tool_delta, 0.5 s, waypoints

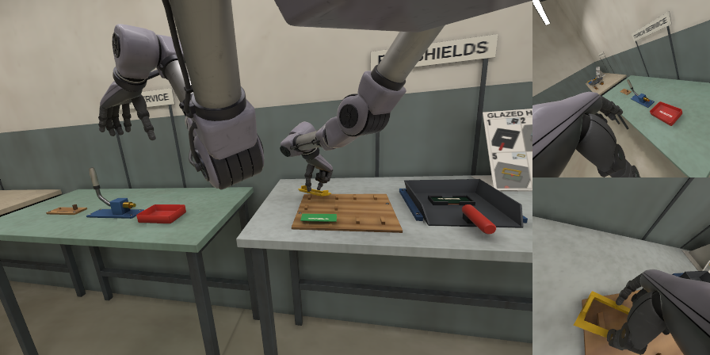R 155 328 987, -20 98 -6, 83 20 52, 25, tips 14 19 124, 23 74 125, 5 44 65, -12 41 57, -27 39 53. L -335 39 697, -5 97 24, 83 17 -53, 96, tips 15 12 123, 26 -105 124, 5 -106 125, -16 -106 122, -40 -102 103. Base. Camera 371, -3 26 96, 100 10 0

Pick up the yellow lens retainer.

R474510440476526491485t501511498i499491498m500500498r500501499l500501498 L500500500 B500500500
